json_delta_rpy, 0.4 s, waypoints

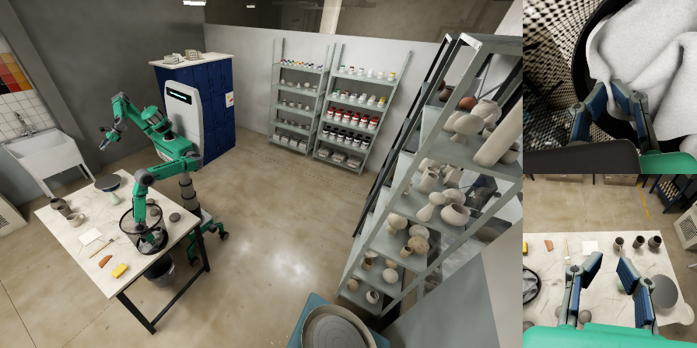R 455 -133 622, 78 -13 -62, -17 -99 0, 22. L 523 363 24, -5 29 -96, 0 -96 -29, 5. Base. Camera 719 1470 1397, -62 -49 -62, -64 77 3

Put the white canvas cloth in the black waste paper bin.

{"right": {"position": {"x": 0.1, "y": 0.1, "z": 0.0}}, "left": {"position": {"x": 0.1, "y": 0.1, "z": -0.4}, "rotation": {"roll": 0.4, "pitch": 0.1, "yaw": 0.0}, "grip": 0.16}, "base": {"forward": 0.0, "left": -0.1, "turn_left": 0.0}}
